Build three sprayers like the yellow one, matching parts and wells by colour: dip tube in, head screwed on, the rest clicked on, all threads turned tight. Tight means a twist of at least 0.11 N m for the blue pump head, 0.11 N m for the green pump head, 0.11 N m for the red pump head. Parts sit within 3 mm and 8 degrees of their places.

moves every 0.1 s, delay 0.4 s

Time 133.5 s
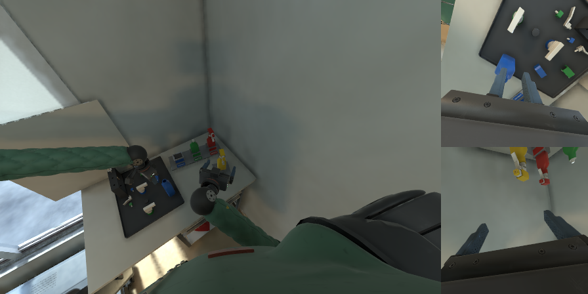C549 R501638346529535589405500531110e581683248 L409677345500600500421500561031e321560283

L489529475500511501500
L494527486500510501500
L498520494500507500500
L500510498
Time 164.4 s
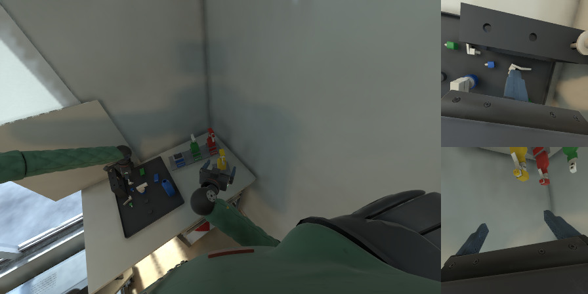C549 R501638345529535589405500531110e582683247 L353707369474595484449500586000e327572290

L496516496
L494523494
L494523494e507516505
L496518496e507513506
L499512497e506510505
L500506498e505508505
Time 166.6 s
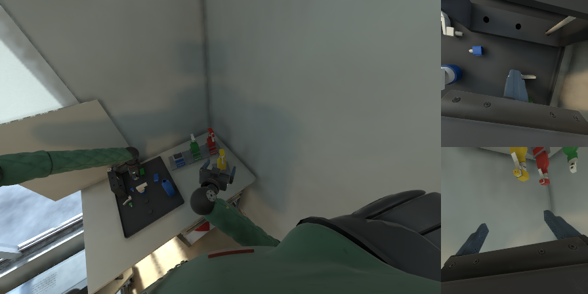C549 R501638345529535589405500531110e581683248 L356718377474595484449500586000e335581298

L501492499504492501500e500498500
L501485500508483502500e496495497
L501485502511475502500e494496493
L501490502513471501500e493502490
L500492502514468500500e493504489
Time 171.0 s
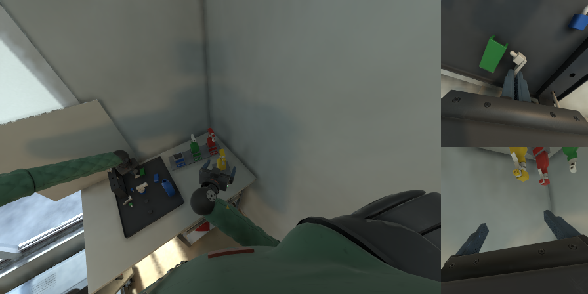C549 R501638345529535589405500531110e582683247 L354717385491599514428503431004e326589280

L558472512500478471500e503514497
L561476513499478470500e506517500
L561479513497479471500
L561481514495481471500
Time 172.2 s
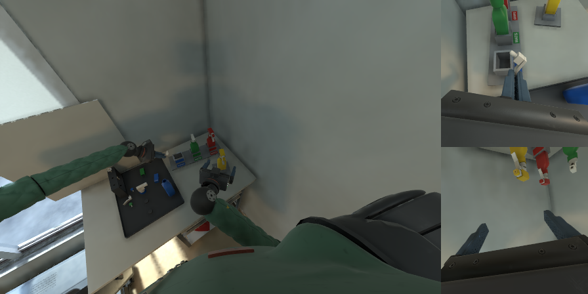C549 R501638346529535589405500531110e582683248 L414688399569566530525517405004e329604275

L545498515486496476500e544543513
L536502514489497480500e546543509
L527505511491498484500e543538506
L514503506495499491500e528522505
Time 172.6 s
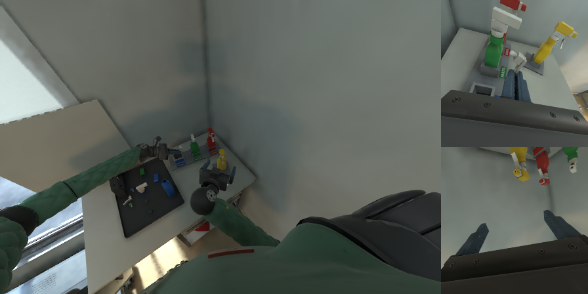C549 R501638345529536589405500531110e581683247 L438684405587538531539483410004e342621279

Le513509505
hold
L501498499
L502498500
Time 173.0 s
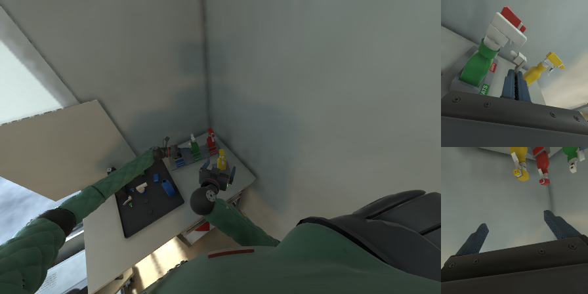C549 R501638345529536589405500531110e581683247 L453686410594517530534456417004e358637281

L508498503500499501500
L514498506
L517498507500499501500
L513498506500499501500
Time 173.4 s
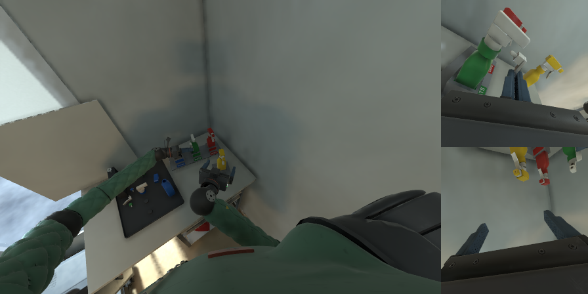C549 R501638345529535589405500531110e581683247 L454686411594515530533454418004e360639282

L508498504
L502498503
L499498503
L499498504
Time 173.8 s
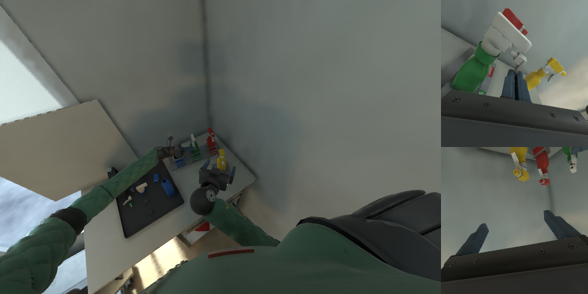C549 R501638345529535589405500531110e581683247 L458686413594515531534454418004e363640284

L499498505499500500500
L498498506
L497497507498500499500
L498496506497500499500e510502508
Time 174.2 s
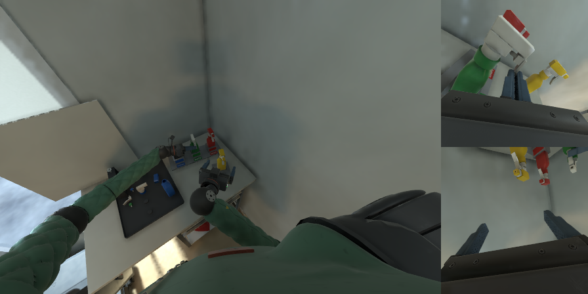C549 R501638345529535589405500531110e581683247 L460686415594516531535454418004e364640285

hold
hold
L501498500
hold
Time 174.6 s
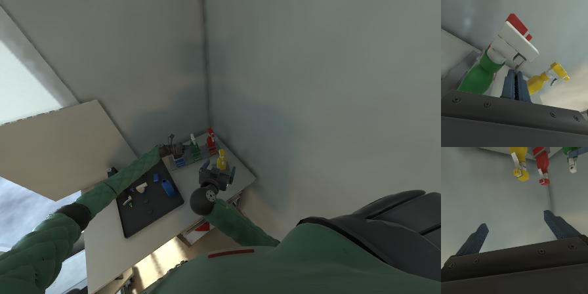C549 R501638345529535589405500531110e581683247 L459685417594516531535453419004e365639287

L501498499
L502499497502500500500
L502500496503500501510
L502500496503500501500
hold
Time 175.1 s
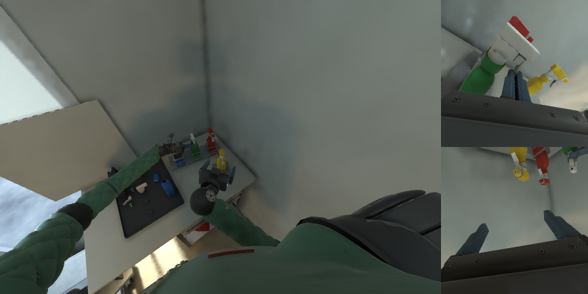C549 R501638345529535589405500531110e581683247 L458685419594516530534451420004e366640288

hold
L500499499
L494498497
L486496494
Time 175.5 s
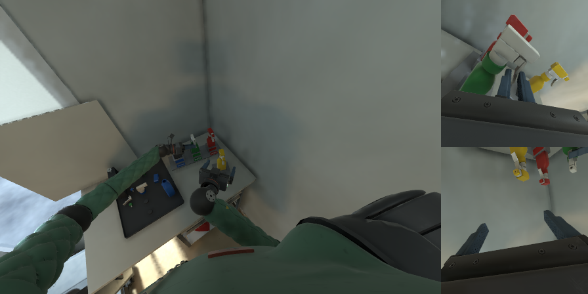C549 R501638345529535589405500531110e581683247 L459685417594516531535454418014e366640286

L481495492
L480494492501500500540
L485493497505500501540
L489492503510499501540
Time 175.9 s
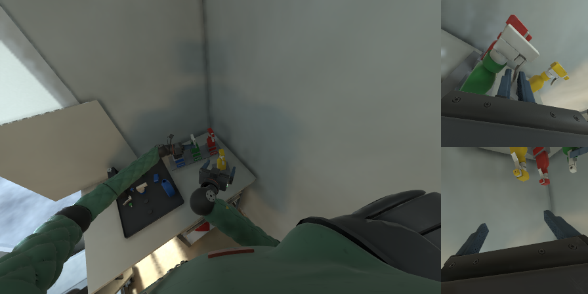C549 R501638345529536589405500531110e581683247 L457685417594516531535454418014e365641286

L495490509516498502540
L499489513520498502532e515510504
L502490513519498502500
L505491512516499501500
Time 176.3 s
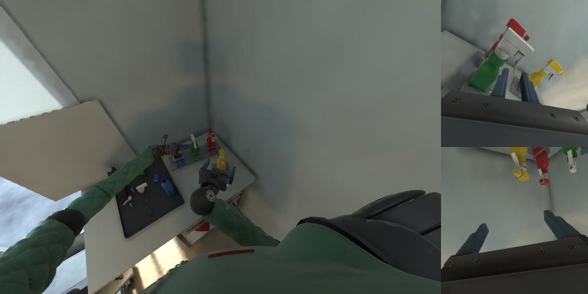C549 R501638345529535589405500531110e581683248 L449683415594515532535458416035e361640282

L511494511511499501500
L516496511506499501500
L519498508
L515498506501500500460
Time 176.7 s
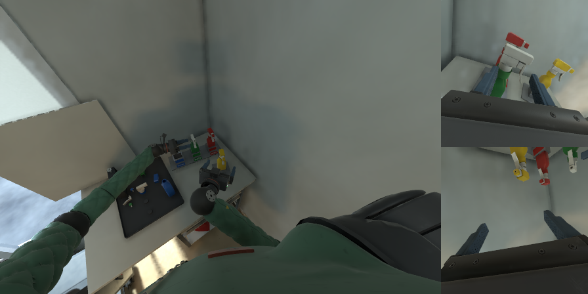C549 R501638345529536589405500531110e581683247 L448680420592508537538481410073e365643281

L511499503
L506499501
hold
hold
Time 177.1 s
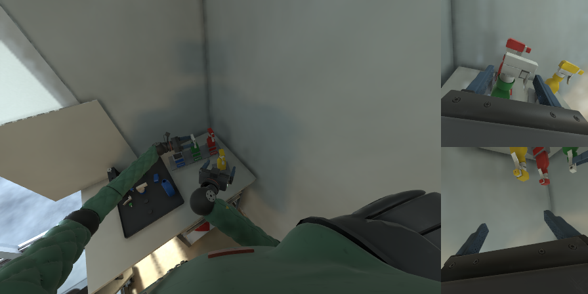C549 R501638345529535589405500531110e581683247 L454679424592506538539488409078e371646284

hold
hold
hold
hold
hold
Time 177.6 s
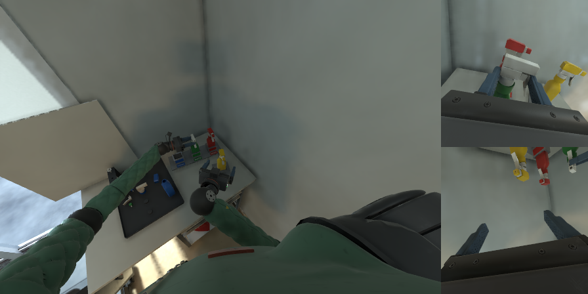C549 R501638345529535589405500531110e581683247 L456679425592505538539488408054e373646285

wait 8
L501498499500500500520
hold
hold
hold
hold
hold
L492499495500500501500
L476498488501500503500
